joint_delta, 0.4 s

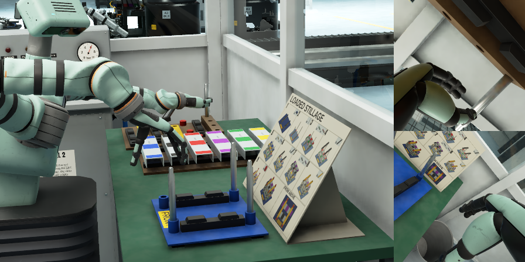R joints 78 147 -65 131 133 -55 21, 334 -444 245, -1 0 -100, 100 0 -1, 81, tips 13 -10 103, 18 89 104, 3 90 105. L joints 34 80 -36 68 -27 -25 39, 612 693 114, 47 88 -6, -88 47 7, 28, tips 12 -19 105, 17 -59 105, 4 -60 106. Torso joints 190. Base. Camera 227 -1733 648, 14 96 -26, 99 -15 -3

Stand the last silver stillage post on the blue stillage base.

R499499501500499500501500 L515477512455452532506501t500500500m500500500
